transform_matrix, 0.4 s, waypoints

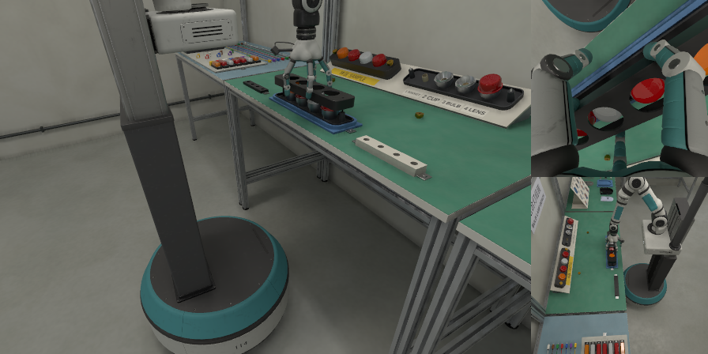R 408 -16 886, -1 0 -100, 100 6 -1, 131, tips 0 -67 149, 64 -28 149, 44 63 148, -44 63 148, -64 -28 149. Base. Camera -92 -882 1167, 31 79 -53, 92 -40 -6
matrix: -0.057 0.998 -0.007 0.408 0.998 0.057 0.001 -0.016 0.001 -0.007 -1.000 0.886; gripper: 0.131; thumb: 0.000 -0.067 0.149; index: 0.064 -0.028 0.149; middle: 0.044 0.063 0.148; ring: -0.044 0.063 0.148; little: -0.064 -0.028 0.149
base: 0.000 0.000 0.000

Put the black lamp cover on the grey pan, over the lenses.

matrix: -0.066 0.998 0.002 0.409 0.998 0.066 -0.003 -0.017 -0.004 0.002 -1.000 0.852; gripper: 0.116; index: 0.054 -0.018 0.150; middle: 0.034 0.047 0.150; ring: -0.034 0.047 0.150; little: -0.054 -0.018 0.150
